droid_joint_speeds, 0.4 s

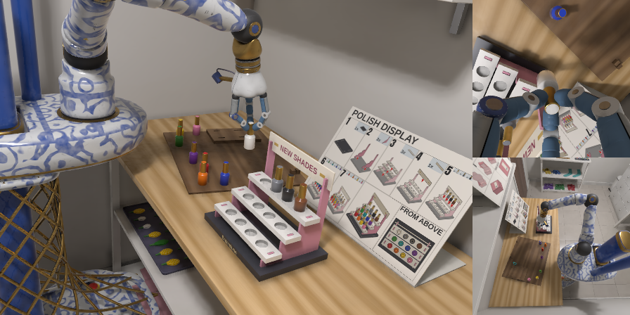R joints -77 -53 -97 113 -56 60 2, 395 -283 233, 19 3 -98, 98 0 19, 10, tips 0 -13 145, 11 6 145, -12 6 145. Torso joints 588. Base. Camera -201 -1143 626, 50 76 -42, 86 -51 10

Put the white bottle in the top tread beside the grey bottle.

[0.01, -0.27, -0.17, -0.49, -0.08, 0.17, -0.48, 0.91, 0.000, 0.000, 0.000, 0.000, 0.000, 0.000, 0.000, 0.000, 0.000, -0.003, 0.000, 0.000, 0.000]
